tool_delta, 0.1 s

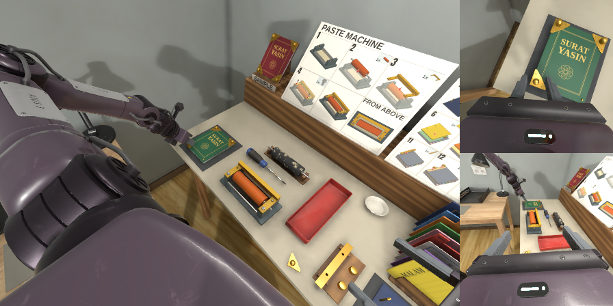R 257 397 79, -47 33 82, 83 -15 54, 110. L -175 622 594, 27 87 41, 83 0 -55, 38. Base. Camera 661, 0 76 65, 100 0 0

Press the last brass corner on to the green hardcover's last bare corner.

R500500500500500500500 L513504475
